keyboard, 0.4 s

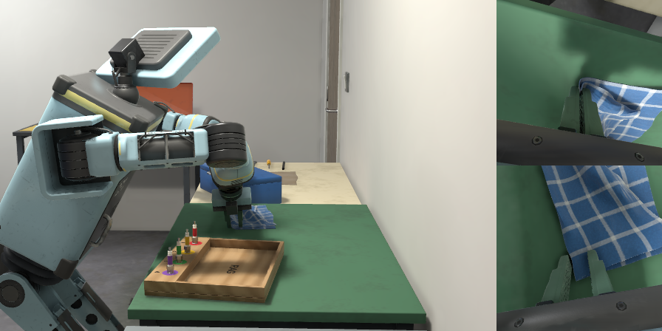R -41 540 1974, 7 86 51, 100 -7 -2, 23. L -63 535 2213, -2 94 -35, 100 1 -3, 2. Base. Camera 557, 0 18 98, 100 0 0

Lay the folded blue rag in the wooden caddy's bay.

R> d7 f1 x13 L> x2
